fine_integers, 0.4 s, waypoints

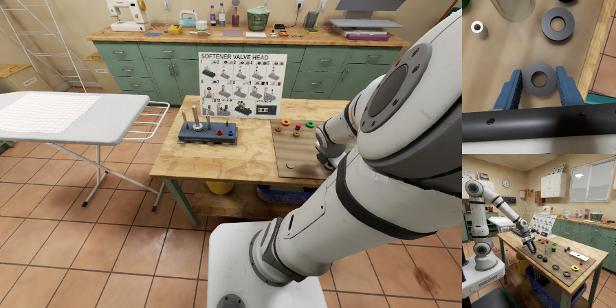R 334 -262 36, 13 -48 -87, -97 -26 0, 42. Base. Camera 1 146 527, 63 -3 -77, -5 -100 0
33377,-26202,3566,21908,-16806,5831,4222,0,0,0

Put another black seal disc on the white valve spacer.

38667,-13698,9347,24407,-13831,6525,3230,2,0,-1
